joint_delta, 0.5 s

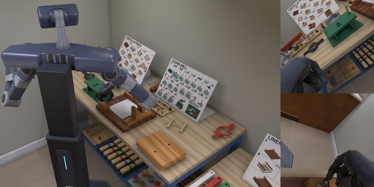R joints 69 44 -98 105 78 -82 -68, 324 -118 95, 0 0 -100, -25 97 0, 3, tips 17 34 107, 19 59 108, 7 44 65, -10 42 57, -22 41 53. L joints 82 39 -48 102 69 -104 -50, 389 367 207, 0 0 -100, -70 71 0, 9, tips 18 -30 107, 18 -64 108, 7 -44 74, -10 -40 66, -21 -39 60. Torso joints 692. Base. Camera -1198 -497 1172, 83 8 -54, 10 -99 1

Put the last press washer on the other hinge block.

R513489480483489512477497t501505498i501497498m500500500r500499500l500500501 L500500500500500500500501t500500501i500500500m500500500r500500500l500500500 B500500500
